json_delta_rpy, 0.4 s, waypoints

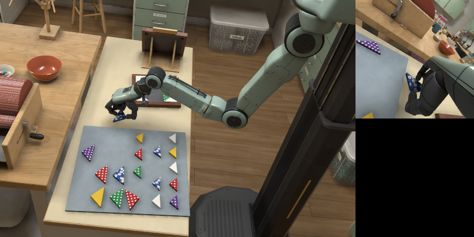R 658 -105 56, 0 1 -100, 98 -18 0, 22, tips 22 28 129, 22 84 131, 8 53 80, -13 50 71. Base. Camera 514 1056 1169, -6 -73 -68, -99 -4 13

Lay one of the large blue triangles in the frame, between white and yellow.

{"arm": {"position": {"x": -35.6, "y": -140.3, "z": -0.4}, "rotation": {"roll": -0.5, "pitch": 0.0, "yaw": -9.6}, "grip": 0.16, "thumb": {"thumb_x": -0.1, "thumb_y": 2.2, "thumb_z": -0.9}, "index": {"index_x": 0.2, "index_y": -3.1, "index_z": -0.9}, "middle": {"middle_x": 0.0, "middle_y": 0.1, "middle_z": 0.0}, "ring": {"ring_x": 0.0, "ring_y": 0.0, "ring_z": -0.1}}, "base": {"forward": 0.1, "left": 0.0, "turn_left": 0.0}}
